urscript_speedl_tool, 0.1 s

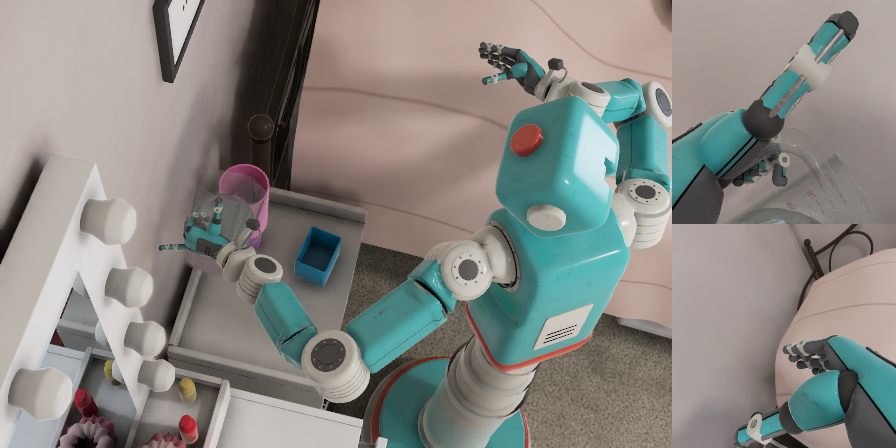R 317 1085 862, -99 12 5, 7 18 98, 63, tips 10 -8 81, 14 69 82, 3 70 83, -8 70 80, -19 69 68. L -123 1272 690, -21 26 94, 97 20 16, 0, tips 81 -13 27, 6 -16 60, 4 -25 44, -6 -25 39, -37 -88 40. Camera 1609, 7 88 47, 100 -8 0

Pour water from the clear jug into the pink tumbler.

speedl(in_tool([0.000, 0.000, 0.000, 0.00, 0.00, 0.00]), a=5) # right
rq_move(0) # right
set_thumb([0.000, 0.000, 0.000]) # right
set_index([0.000, 0.000, 0.000]) # right
set_middle([0.000, 0.000, 0.000]) # right
set_ring([0.000, 0.000, 0.000]) # right
set_little([0.000, 0.000, 0.000]) # right
speedl(in_tool([0.000, 0.000, 0.000, 0.00, 0.00, 0.00]), a=5) # left
rq_move(255) # left
set_thumb([0.000, 0.000, 0.000]) # left
set_index([0.000, 0.000, 0.000]) # left
set_middle([0.000, 0.000, 0.000]) # left
set_ring([0.000, 0.000, 0.000]) # left
set_little([0.000, 0.000, 0.000]) # left
